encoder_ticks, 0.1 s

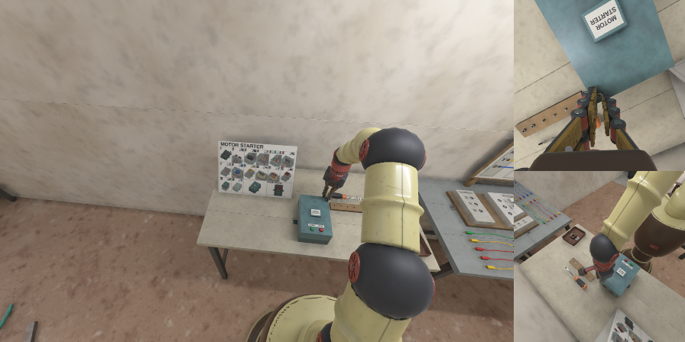R joints 19 28 31 79 0 41 -164, 624 -205 122, 0 1 -100, 59 81 0, 8. Torso joints 262. Base. Camera 58 184 972, 66 -4 -75, -6 -100 0
2267,2371,2406,2947,2054,2516,184,8,262,0,0,2048

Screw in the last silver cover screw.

2270,2369,2408,2949,2055,2514,260,0,262,0,0,2048
